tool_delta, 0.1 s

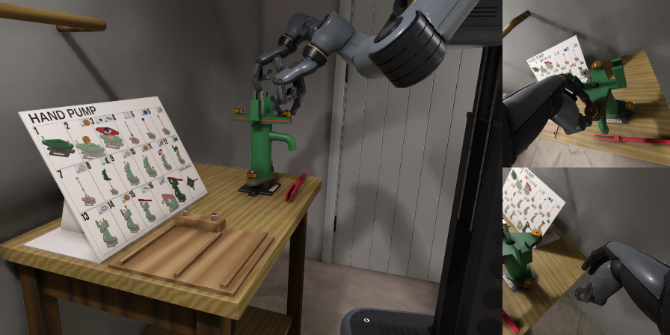R 54 60 1212, 0 99 -17, -100 0 1, 38, tips 17 19 123, 26 74 125, 6 74 125, -13 40 66. L 94 107 979, 1 99 11, 99 -3 16, 6, tips 12 -32 122, 25 -64 124, 6 -44 66, -13 -40 59. Base. Camera 326, 0 26 97, 100 -1 0

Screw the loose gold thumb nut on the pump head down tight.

R500500500t500500500i500500500r500500500 L502501499497500518494t513462480i497541476m500500498r500499499 B500500500
